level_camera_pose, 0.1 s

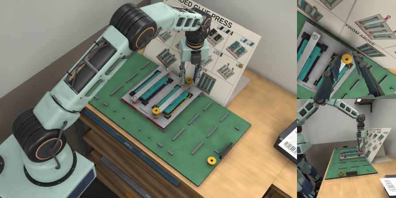R 166 1059 947, -1 100 0, 99 1 13, 37. Base. Camera 1137, 1 78 62, 100 -1 0
R541765487499600500599501513037 B500500500

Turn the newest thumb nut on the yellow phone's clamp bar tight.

R541765487499600500580501560037
